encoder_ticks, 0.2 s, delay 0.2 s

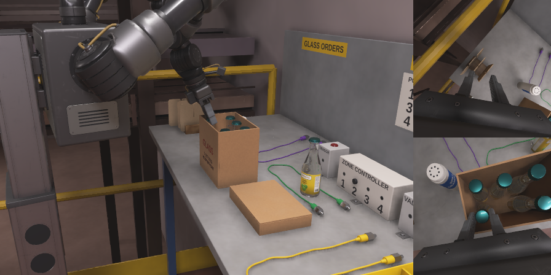R joints 125 -4 -115 129 -64 -3 48, 424 -53 168, 37 -6 -93, -16 -99 0, 30. L joints 146 41 -126 125 -73 10 4, 499 335 321, 40 13 -91, 32 -95 0, 35. Torso joints 750. Base. Camera -98 -1064 504, 42 84 -33, 89 -45 0
3470,2001,743,3520,1315,2015,2593,30,3714,2516,609,3466,1219,2167,2091,35,750,0,0,2048

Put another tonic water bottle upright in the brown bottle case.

3468,2000,743,3518,1314,2015,2592,45,3714,2516,609,3464,1219,2167,2089,35,749,0,0,2048
